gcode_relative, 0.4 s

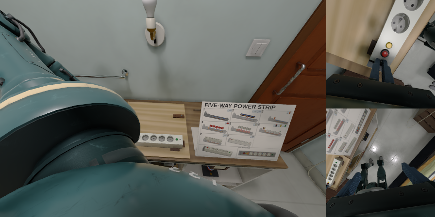R 368 -196 437, 0 0 -100, 0 -100 0, 110. L 126 465 74, 0 -1 -100, -57 -82 0, 8. Base. Head 47 45. Camera 85 60 601, 48 52 -70, 73 -68 0

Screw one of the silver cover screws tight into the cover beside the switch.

T2 G91 G1 X5.0 Y2.0 Z-0.1 A0.4 B-0.1 C-49.1 S0.2
